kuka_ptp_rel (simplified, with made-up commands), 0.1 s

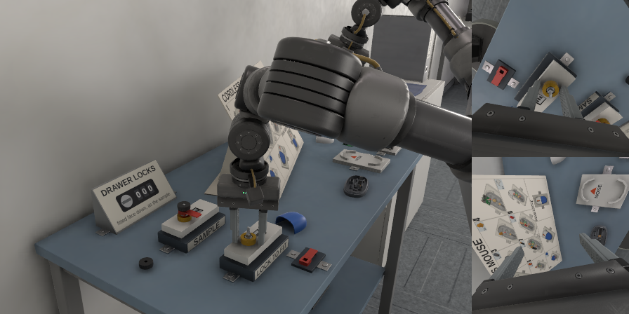R joints 137 42 -99 131 -84 18 -95, 458 -260 243, 38 0 -92, -92 -7 -38, 110. L joints 115 29 -117 105 -71 17 85, 521 228 60, 0 0 -100, 98 19 0, 39. Torso joints 610. Camera 300 918 538, 31 -86 -40, -94 -33 0

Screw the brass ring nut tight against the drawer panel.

R: PTP_REL {A1 -0.01, A2 -0.07, A3 -0.01, A4 -0.06, A5 0.00, A6 0.00, A7 0.00}
L: PTP_REL {A1 -0.25, A2 0.10, A3 0.36, A4 -0.16, A5 -0.34, A6 -0.09, A7 11.52}
